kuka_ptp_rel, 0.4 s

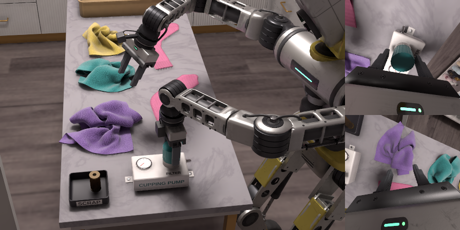R joints 99 67 -87 106 -103 86 23, 494 -344 1015, 39 -10 -91, 23 -95 21, 54. L joints 91 -4 -94 64 -87 87 -121, 470 -80 911, 0 0 -100, 17 99 0, 68. Torso joints 379. Base. Camera 948 860 1902, -35 -69 -63, -90 43 2

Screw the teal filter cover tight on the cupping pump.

L: PTP_REL {A1 1.43, A2 0.06, A3 0.96, A4 0.08, A5 0.90, A6 1.39, A7 0.01}
